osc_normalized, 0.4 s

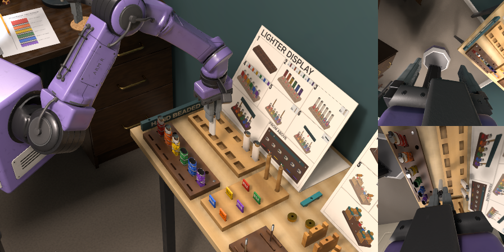R 503 -384 160, 1 -1 -100, 90 -44 1, 12. L 491 17 324, 0 0 -100, 4 -100 0, 94. Base. Camera -503 -968 1225, 60 40 -69, 55 -84 0

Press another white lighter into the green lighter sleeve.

[-0.342, 0.164, -0.083, 0.000, 0.000, 0.000, 1.00, 0.000, 0.000, 0.000, 0.000, 0.000, 0.000, -1.00, 0.000, 0.000, 0.000]
